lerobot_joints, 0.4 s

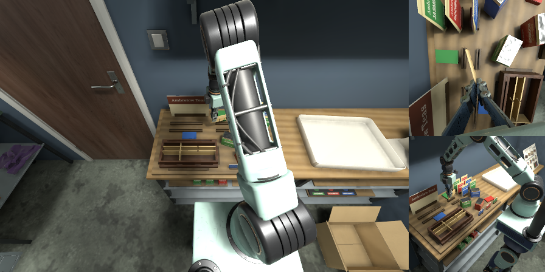R joints -21 47 -17 92 18 43 68, 564 83 936, 0 0 -100, -95 -32 0, 3. Torso joints 455. Base. Head 0 55. Camera -8 135 1581, 57 0 -82, 0 -100 0
{"j1.pos": -20.5, "j2.pos": 47.5, "j3.pos": -16.5, "j4.pos": 92.1, "j5.pos": 17.6, "j6.pos": 43.2, "j7.pos": 67.6, "grip.pos": 2, "t1.pos": 455.4, "forward.pos": 0.0, "left.pos": 0.0, "turn_left.pos": 0.0, "pan.pos": -0.1, "tilt.pos": 55.0}

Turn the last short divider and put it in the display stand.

{"j1.pos": -22.0, "j2.pos": 38.7, "j3.pos": -9.5, "j4.pos": 107.2, "j5.pos": 10.4, "j6.pos": 36.9, "j7.pos": 48.0, "grip.pos": 0, "t1.pos": 455.3, "forward.pos": -0.2, "left.pos": -0.2, "turn_left.pos": 0.0, "pan.pos": -0.1, "tilt.pos": 55.0}
